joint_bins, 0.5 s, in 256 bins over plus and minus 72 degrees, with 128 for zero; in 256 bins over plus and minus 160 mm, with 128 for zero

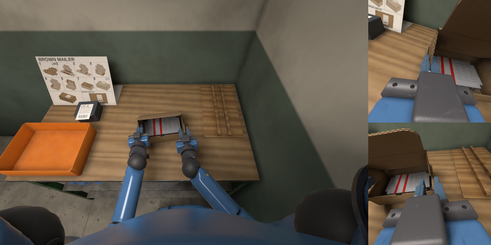R joints -39 -13 110 -55 -41 55, 503 -24 951, 95 8 -29, 10 -99 6, 24. L joints -7 -15 107 -38 -22 41, 548 206 926, 96 10 -27, 12 -99 2, 6. Torso joints 711. Base. Head -3 56. Camera 99 -4 1625, 56 -3 -83, -5 -100 0

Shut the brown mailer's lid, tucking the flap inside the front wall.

118 128 163 154 89 40 125 128 128 128 128 128 128 0 128 128 128 128 128 128
